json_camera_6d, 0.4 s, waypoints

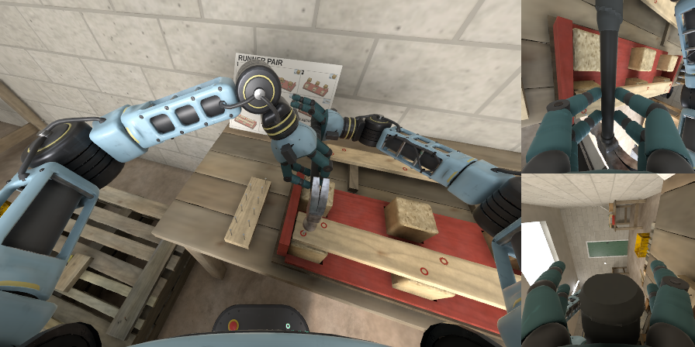R 94 -148 546, -98 -15 14, 0 66 75, 112, tips 19 -66 131, 19 65 131, -19 66 131, -19 -66 131. L 116 5 410, 55 63 55, 81 -25 -53, 13, tips 19 15 130, 19 -15 130, -19 -15 130, -19 15 130. Base. Head 0 50. Camera 515, 0 -63 -77
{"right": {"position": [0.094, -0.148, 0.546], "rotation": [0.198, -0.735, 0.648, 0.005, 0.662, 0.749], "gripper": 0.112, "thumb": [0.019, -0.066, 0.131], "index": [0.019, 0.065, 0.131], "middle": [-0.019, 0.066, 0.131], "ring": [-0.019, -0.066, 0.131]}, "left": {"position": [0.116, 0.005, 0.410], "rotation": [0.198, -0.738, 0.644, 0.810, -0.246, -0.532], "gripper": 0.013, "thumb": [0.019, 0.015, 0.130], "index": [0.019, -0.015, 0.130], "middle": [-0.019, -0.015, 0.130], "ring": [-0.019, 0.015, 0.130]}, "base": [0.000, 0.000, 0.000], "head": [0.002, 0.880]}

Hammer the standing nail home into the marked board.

{"right": {"position": [0.091, -0.138, 0.536], "rotation": [0.195, -0.745, 0.638, 0.001, 0.650, 0.760], "gripper": 0.112, "thumb": [0.019, -0.066, 0.131], "index": [0.019, 0.066, 0.131], "middle": [-0.019, 0.066, 0.131], "ring": [-0.019, -0.065, 0.131]}, "left": {"position": [0.116, 0.004, 0.408], "rotation": [0.199, -0.738, 0.645, 0.810, -0.247, -0.532], "gripper": 0.000, "thumb": [0.019, -0.008, 0.118], "index": [0.019, 0.020, 0.108], "middle": [-0.019, 0.021, 0.108], "ring": [-0.019, -0.020, 0.109]}, "base": [0.000, 0.000, 0.000], "head": [0.000, 0.881]}
